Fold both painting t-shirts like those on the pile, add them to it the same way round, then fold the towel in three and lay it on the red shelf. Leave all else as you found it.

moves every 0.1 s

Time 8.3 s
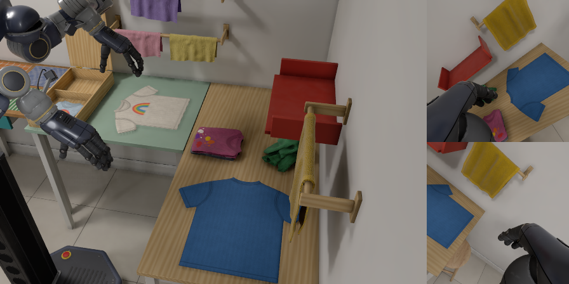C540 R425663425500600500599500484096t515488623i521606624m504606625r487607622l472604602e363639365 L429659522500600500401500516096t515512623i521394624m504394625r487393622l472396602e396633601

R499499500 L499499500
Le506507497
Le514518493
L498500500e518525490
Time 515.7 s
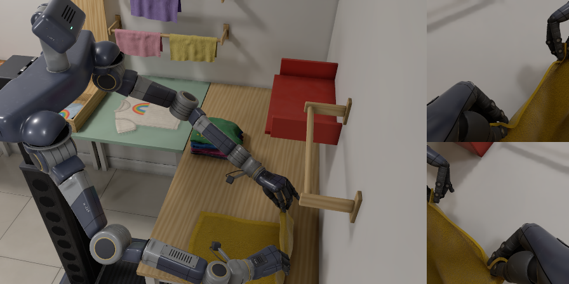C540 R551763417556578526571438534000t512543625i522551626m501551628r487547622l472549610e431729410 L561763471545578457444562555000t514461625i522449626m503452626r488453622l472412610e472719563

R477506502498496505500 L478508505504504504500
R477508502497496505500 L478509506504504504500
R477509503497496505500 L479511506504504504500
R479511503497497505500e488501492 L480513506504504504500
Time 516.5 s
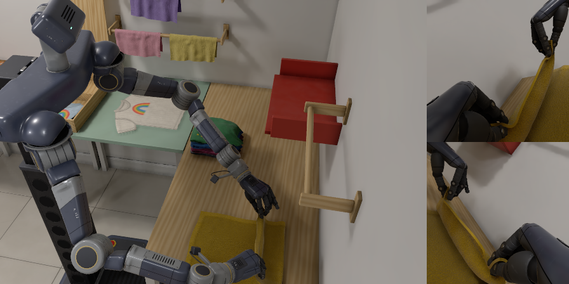C540 R533775420541587525574451547000t512544625i522551626m501552628r487547622l472549610e419733406 L544775474531587462445548568000t514461625i522449626m503452626r488453622l472412610e474714572

R486515501497498504500 L488516504503502503500
R489513501498498503500 L491515504504502503500
R490513500498498503500 L492514503504502502500
R492513500497499503500 L493513503503501502500
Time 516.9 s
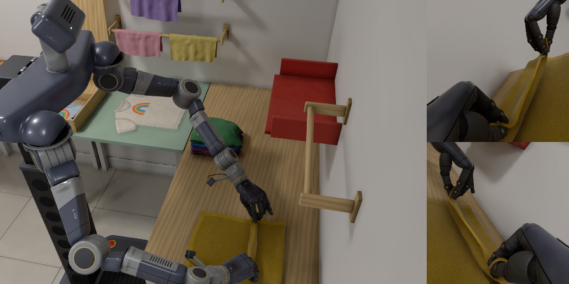C540 R528782421536590524574457551000t512544625i522551626m501552628r487547622l472549610e417734406 L539782475526590466446543572000t514461625i522449626m503452626r488453622l472412610e475712571

R493511500497500503500 L494513503503501502500
R494510500498500503500 L495511503503501502500
R494509499498499502500 L496510503
R496505499 L498506503502500501500
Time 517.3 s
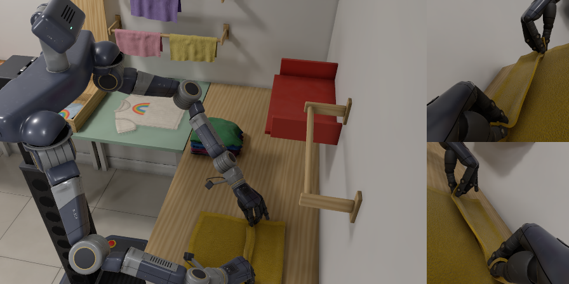C540 R525787422532592522575462554000t512544625i522551626m501552628r487547622l472549610e417735407 L536788475523592468446539574000t514461625i522449626m503452626r488453622l472412610e475712569

hold
hold
hold
R499498498500501501500t507536482m504486492l500501500 Lm502510494
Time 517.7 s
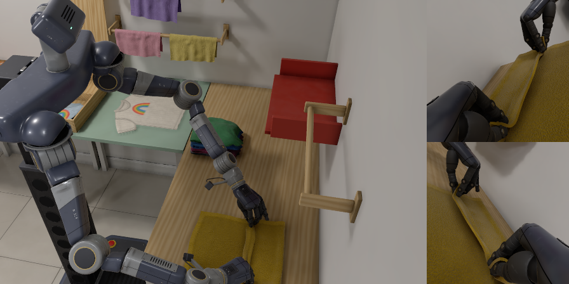C540 R525788422531593521575462554000t512544625i522551626m501552628r487547622l472549609e417735407 L536788476522593469446538575000t514462625i522449626m503452626r488453622l472412610e476711568

Rt505523490i498488495m503494495r500507501l499505501e503495496 L500500503t503478489i498510495m501502496r499493501l500501500
R499498497499500501500t503496499i499509501m502509498r499520502l498516501 L499500503501500500500t501501498i499490501m500486499r498484502l501509501
R498498496t503478500i499520500m502519498r498525500l499523500 L499500504502500501500t501518500i500480500m500480499r499477501l501511500
R497499497499501501500t503474500i499521500m502519498r501517499l501522499 L499500504t501522501i499480500m501476500r499483500l501509499
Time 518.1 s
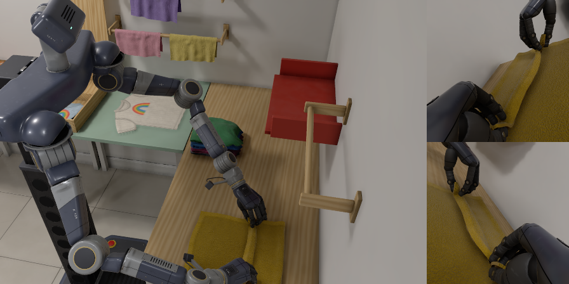C540 R525788420530593521576464554016t515533625i521563626m503565626r486568623l471568610e417734405 L536789477521593471446536576018t515469624i522436626m503436625r486435623l473423612e477710568

R497499499499501502500t502477499i499518498 L497499503501500501500t500519501i499483499m501486500r501491499l500501498
R496499499499500502500t500491499i500508499r501505499l502506499 L496499503502500501500t500507500i499493499r501496499
R496498498499500502500 L496499504502500501500r501495499l500498499
R494499497498500503500i500501500 L495500505503500502500
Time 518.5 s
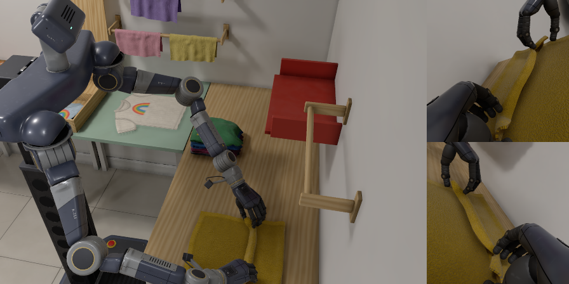C540 R523788419526595519577468554042t515518624i521575625m504575626r487575621l473577609e417733404 L535789478520594474445533577041t515481624i521425625m504426625r487427622l473423609e477707568

R493499496497500503500t500501500i500501500r500501500 L495500507503500503500
R492499495497500503500 L494499508503500503500
R491499495498500503500m500500499 L493499509504499502500
R490498495498501503500 L492499510503499502500
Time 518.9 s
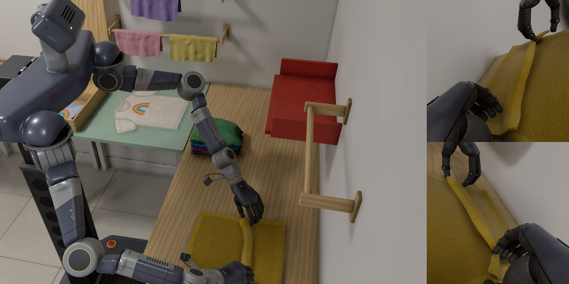C540 R520788417522596515579473555041t515519624i521576625m504575625r487575622l473577609e415732402 L532789482516596479443526578041t515481624i521425625m504426625r487425622l473423609e479701568

R490498495498502503500i500500501 L492498510502498502500
R490497495498502502500i500499500 L492497510502498502500
R490496494499502502500i500499500m500499500 L492496510502498502500
R489496494499502502500i500499500 L492496510502498501500
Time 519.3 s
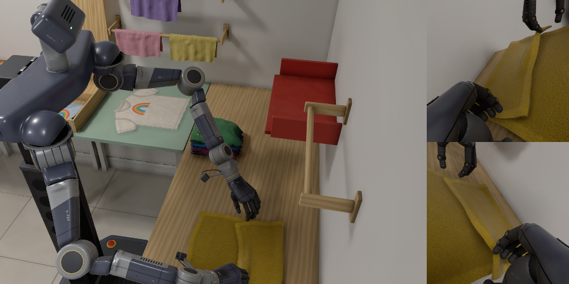C540 R515787414519597512582478553041t515519624i521575625m504575625r487575622l473577609e411732400 L529788486514597482440523577041t515481624i521425625m504426625r487425622l473423609e480698572

R489495495499502502500i500499500 L491495509502498501500
R487492500499504502500 L489492506502496502500
R486488505498506502500m500499501e485496491 L486489503502495502500
R484486508498507503500 L483487501502494502500e500495505
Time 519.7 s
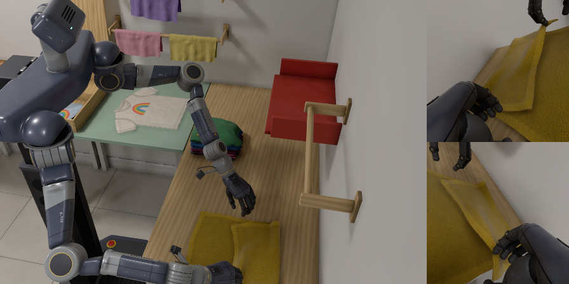C540 R510784414516598509586482548040t515519624i521574625m504575625r487575622l473577609e404731398 L524784488513598486435519573041t515481624i521425625m504426625r487425622l473423609e479697577

R482486510499508503500 L480486500503493502500
R479488512498510504500 L477488499503492503500
R477491515498511504500 L474491498503492503500
R475495517499511504500 L472495498503491503500
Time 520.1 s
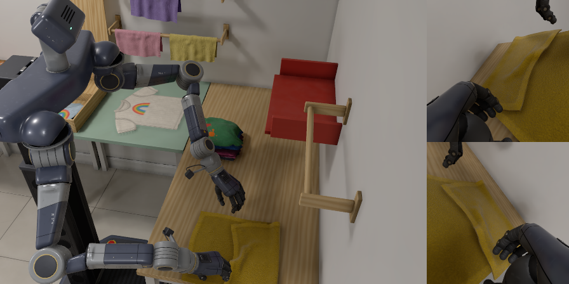C540 R500779419512599504593487534040t515519624i521574625m504574626r487575622l473577609e395731396 L514780488510599492425513565041t515481624i521425625m504426625r487425622l473423609e478697579

R473499517499511505500 L471499497503491504500e500507495
R474501517499511505500 L471502496503491504500e501507492
R476503517499510504500 L472503495502492503500e501509490
R478505516499509504500 L474505495502493503500
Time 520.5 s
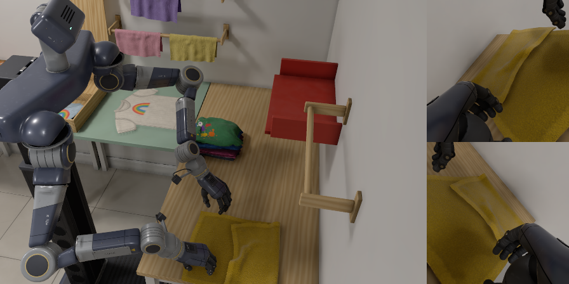C540 R489780427506600501598494519040t515519624i521574625m504574626r487575622l473577609e386736401 L501781486505600497417506555041t515481624i521425625m504426625r487425622l473423609e478701577

R480506515499508504500 L477506496502494503500
R483506513499507503500 L480507496502495502500
R486506511500505502500 L482507497501496502500
R492504507500503502500 L489504498501498501500
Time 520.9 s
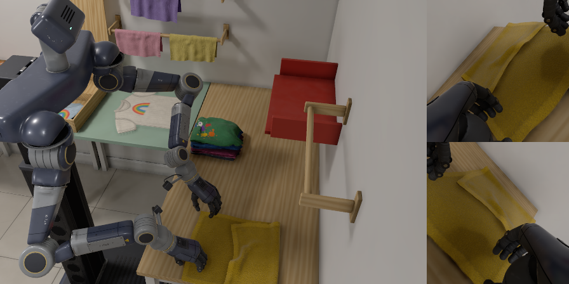C540 R482783432502600500600498509040t515519624i521574625m504574626r487575622l473577609e381741408 L493784485502600499413502549041t515481624i521425625m504426625r487425622l473423609e477706573

hold
R499500501
hold
L501499500
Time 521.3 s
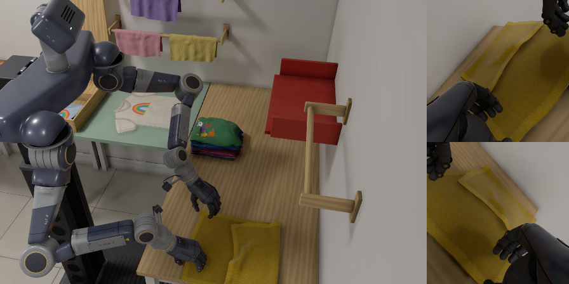C540 R482783432501600500600499509040t515519624i521574625m504574626r487575622l473577609e381742409 L493784484502600500413502549041t515481624i521425625m504426625r487425622l473423609e477706572

R498501501 L508498498500500502500
R498504502 L516496495501500503500e505489492
R498506502 L522495492501500503500e507486487
R498506502500499500500 L526496491502500504500
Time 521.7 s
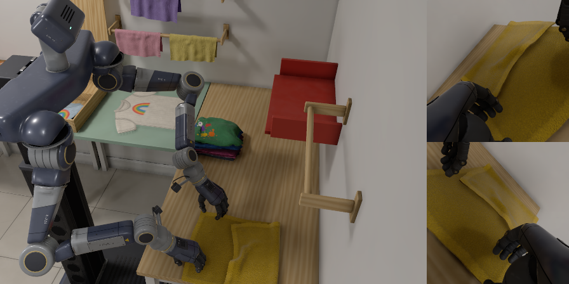C540 R482785432501600500600499509040t515519624i521574625m504574626r487575622l473577609e380742409 L501783482498600502413497549041t515481624i521425625m504426625r487425622l473423609e479702569

R498507502 L530498489502500505500
R498507502 L533498488502500505500
R498507502 L534501487503500505500
R498506502 L533503487503499505500e502499469
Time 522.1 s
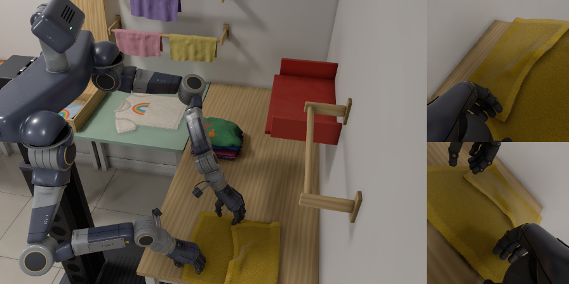C540 R481789433501600500600499510040t515519624i521574625m504574626r487575622l473577609e379742410 L516783476489599506414487549041t515481624i521425625m504426625r487425622l473423609e481700559

R498505501 L530505488502500505500e500502469
R499504501 L527507490502500504500
R499503502 L522508491502500503500
R499502502 L517508493502500503500
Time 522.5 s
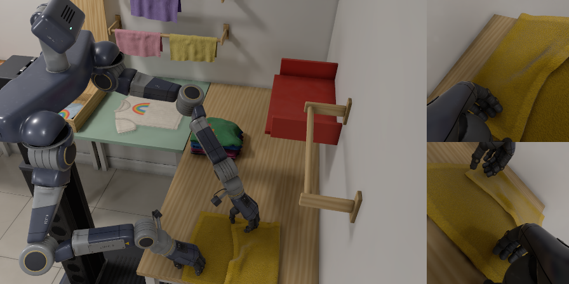C540 R481791433501600500599499510040t515519624i521574625m504574626r487575622l473577609e379743411 L527786471482598510415480548041t515481624i521425625m504426625r487425622l473423609e480702546

L510504497
hold
hold
hold
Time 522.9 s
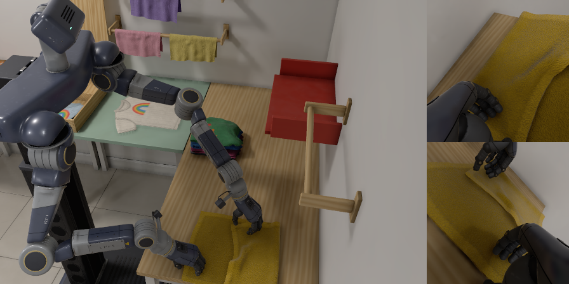C540 R481791433501600500600499510040t515519624i521574625m504574626r487575622l473577609e379743411 L528787470481598510415479548041t515481624i521425625m504426625r487425622l473423609e479704542

hold
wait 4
R499500501
R499501501
R499501501
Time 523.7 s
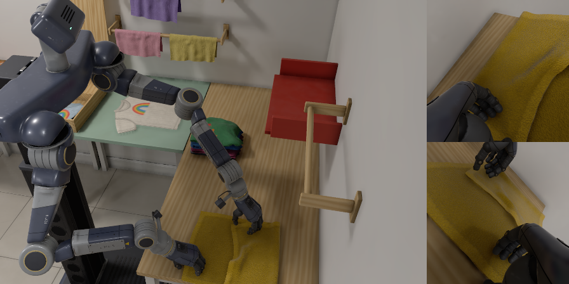C540 R481791433501600500600499510040t515519624i521574625m504574626r487575622l473577609e379743411 L528787470481598510415479548041t515481624i521425625m504426625r487425622l473423609e479704542

hold
R499501501
hold
hold
